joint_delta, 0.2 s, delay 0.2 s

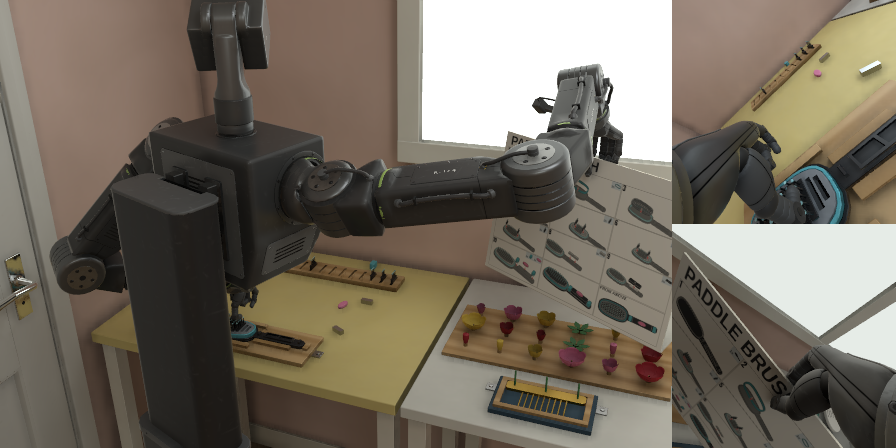R joints 120 70 -106 92 86 -68 23, 558 -403 1283, 0 0 -100, 100 0 0, 0, tips 12 30 105, 16 42 105, 4 41 103, -11 38 102, -23 41 92. L joints -46 24 -2 127 -12 -50 48, 256 282 853, 0 0 -100, -94 -33 0, 29, tips 13 -11 91, 13 -68 92, 5 -37 63, -8 -34 55, -18 -33 50. Torso joints 871. Base. Camera -708 -958 1758, 66 64 -40, 68 -73 -4

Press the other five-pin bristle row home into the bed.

R500498500499500499501500t500515494i500490496m500499499r501498499l500500500 L508495496477496516501501t500500499i500500500m500500500r500499500l500500500 B500500500
